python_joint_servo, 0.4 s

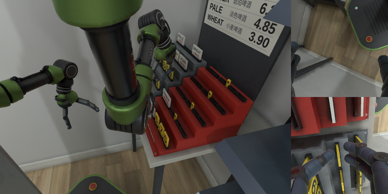R joints -22 9 110 -31 -100 -126, 507 -94 153, -4 8 -100, -74 67 9, 15, tips 0 -17 145, 12 15 147, -12 15 146. L joints 3 -29 114 2 -110 -40, 241 165 -28, 14 -44 -89, -83 43 -34, 126, tips 0 75 145, 12 -74 147, -12 -74 147. Torso joints 669. Base. Camera -69 -391 549, 65 43 -62, 55 -83 1
right.servo_j([-0.388, 0.158, 1.926, -0.542, -1.738, -2.191])
right.gripper.move(0.015)
right.move_thumb(0.000, -0.017, 0.145)
right.move_index(0.012, 0.015, 0.147)
right.move_middle(-0.012, 0.015, 0.146)
left.servo_j([0.058, -0.508, 1.985, 0.036, -1.922, -0.701])
left.gripper.move(0.126)
left.move_thumb(0.000, 0.075, 0.145)
left.move_index(0.012, -0.074, 0.147)
left.move_middle(-0.012, -0.074, 0.147)
torso.move(0.669)
base.move(0.000, 0.000, 0.000)

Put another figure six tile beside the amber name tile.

right.servo_j([-0.429, 0.234, 1.791, -0.562, -1.717, -2.162])
right.move_thumb(0.000, -0.017, 0.146)
right.move_middle(-0.012, 0.015, 0.147)
